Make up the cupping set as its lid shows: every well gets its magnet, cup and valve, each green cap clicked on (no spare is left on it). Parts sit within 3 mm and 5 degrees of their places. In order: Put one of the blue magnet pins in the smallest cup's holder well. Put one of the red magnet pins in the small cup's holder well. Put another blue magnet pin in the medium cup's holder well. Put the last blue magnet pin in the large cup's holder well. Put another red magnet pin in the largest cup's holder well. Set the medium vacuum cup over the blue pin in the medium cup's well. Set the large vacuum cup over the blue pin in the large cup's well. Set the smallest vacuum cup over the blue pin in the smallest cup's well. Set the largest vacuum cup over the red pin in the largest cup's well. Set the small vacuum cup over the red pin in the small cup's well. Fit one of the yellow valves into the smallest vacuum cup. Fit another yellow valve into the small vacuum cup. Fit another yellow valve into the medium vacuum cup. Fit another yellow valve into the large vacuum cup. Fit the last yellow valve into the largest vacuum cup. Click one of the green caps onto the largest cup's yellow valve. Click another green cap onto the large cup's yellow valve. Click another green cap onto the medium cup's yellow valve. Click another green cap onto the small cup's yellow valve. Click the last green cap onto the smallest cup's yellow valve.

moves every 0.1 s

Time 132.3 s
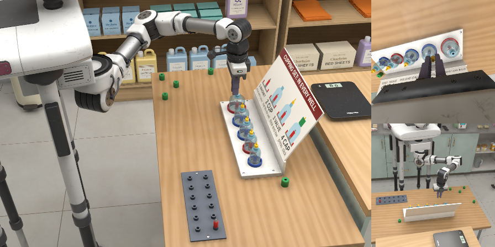C538 R541716574499600499490501600011e466672619

R514510547
R510512534501500499500
R506513520
R503508508
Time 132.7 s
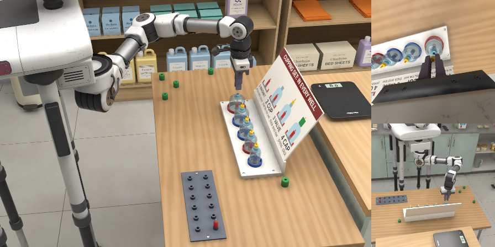C538 R545720586500600500491500600011e463676621

R501504502
hold
hold
hold
R500504500
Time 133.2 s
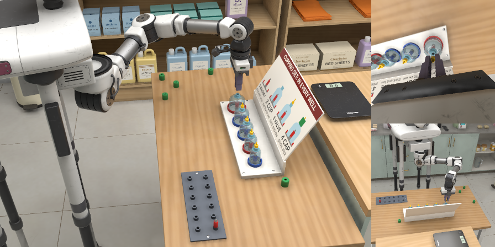C538 R545721587500600500490500600011e463676621

R500509500
R500512500
R500511500
R500509500
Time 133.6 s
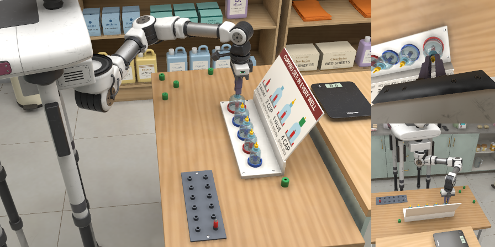C538 R545726587500600500490500600011e463678621

R500507500
R500504500
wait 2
R500500500500500500510
hold
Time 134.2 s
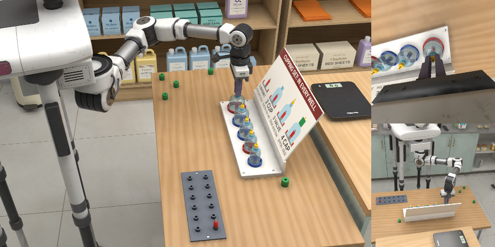C538 R545727587500600500491500600011e463679621

hold
hold
R500499500
R500492500
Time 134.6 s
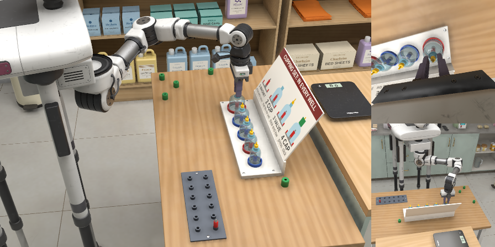C538 R545727587500600500491500600021e463679621

R500483501500500500516
R498469507500499500500
R495459514500497500503
R491460528500495500500
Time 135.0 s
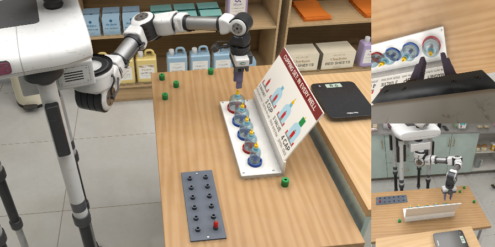C538 R544715590500600500488500599038e461674621

R488468539500493500500
R486481548500491500500
R484492551500489500500
R484501553500488500500
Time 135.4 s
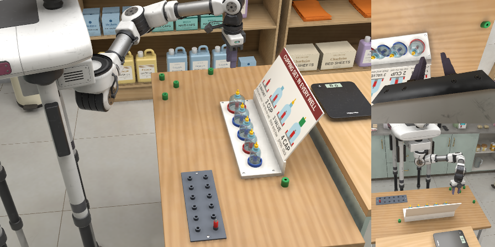C538 R540706605500600500478500598038e453670623

R484507553500487500500
R485514552500487500500
R485518552500486500500
R485521550500487500500
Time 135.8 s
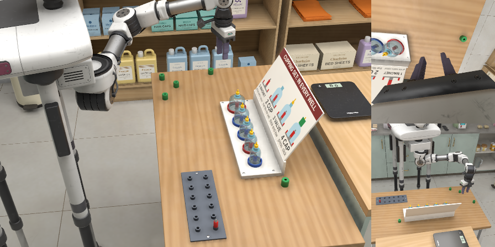C538 R532711630500600499458501591038e444673626

R485524548500488500500
R486529545500490500500
R488533543501491500500
R490537536501494500500
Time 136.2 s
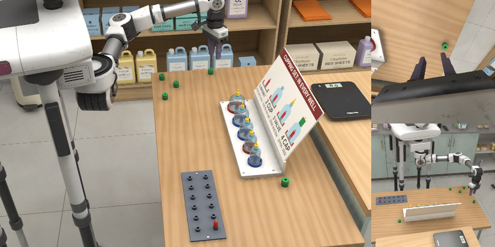C538 R527721647500600499446501584038e440679628

R492538529501496500500
R494532518
R497523509
R500512503
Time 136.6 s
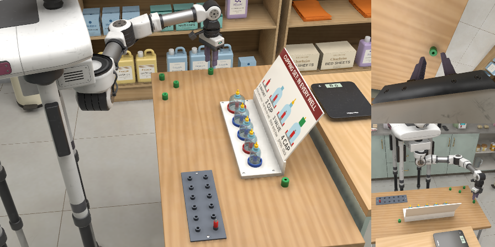C538 R524735657500600500442500581038e439686629

hold
hold
hold
hold
R499505499
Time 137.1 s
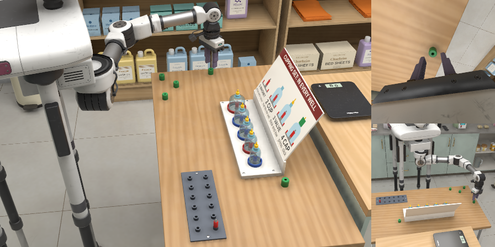C538 R524737657500600500442500581038e439686629

R499511499
R500517499
R500519499
R500516499
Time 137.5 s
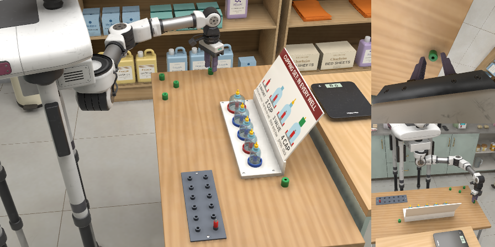C538 R524743657500600500442500582038e438689629

R500510500
R500505500
hold
R500500500
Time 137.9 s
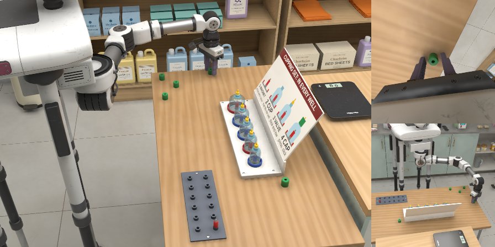C538 R524746657500600500442500582038e438691629

R500499500500500500462
hold
hold
hold
hold
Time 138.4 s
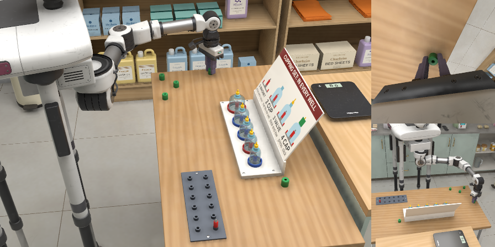C538 R524746657500600500442500582023e438690629

hold
R501499500
R501492500
R501482498
R502468491500501500500
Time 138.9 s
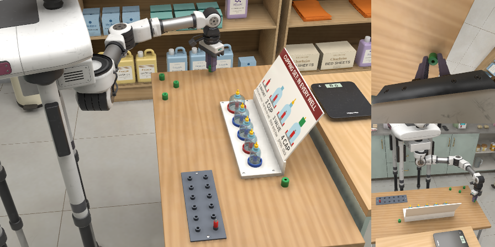C538 R524741656500600500442500582023e438689629

R505459481500503500500
R509457470500505500500
R512462460499507501500
R514468454499508501500
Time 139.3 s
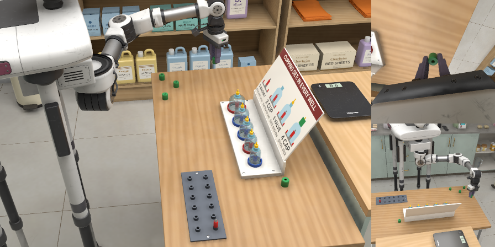C538 R528724643500600500449500586023e440680628

R515473452500509500500
R515478450500510500500
R515481448499511500500
R516485446499511500500
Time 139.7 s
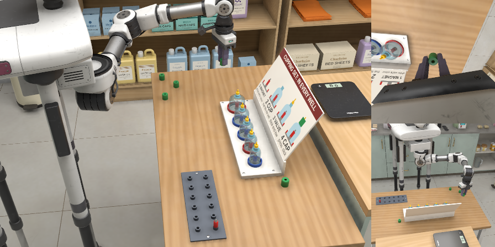C538 R534715622500600500462500592023e445675626

R516488446500510500500
R517492446500509500500
R517495446499508500500
R516501448499506500500
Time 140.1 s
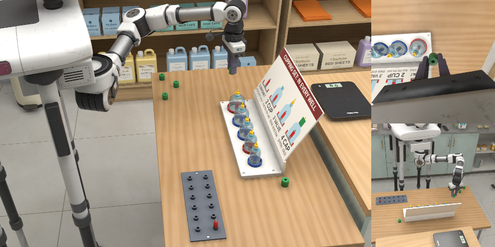C538 R541712599500600500474500596023e455672623

R514506452500504500500
R510511465
R506513480
R503510492
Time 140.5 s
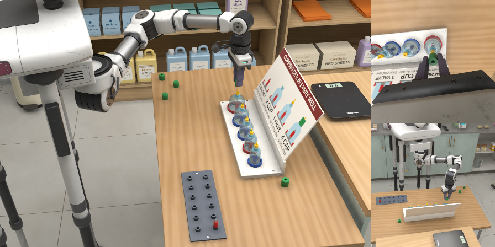C538 R545717587500600500476500597023e463673620

hold
hold
hold
R500500501
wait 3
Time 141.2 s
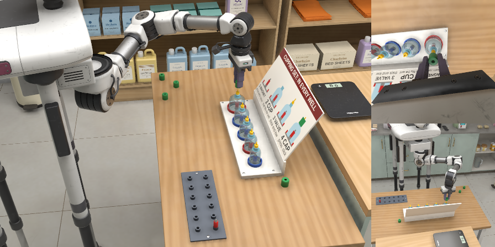C538 R545717587500600500476500597023e463673620

R500509500
R499518500
R499521501
R500518501500501500500
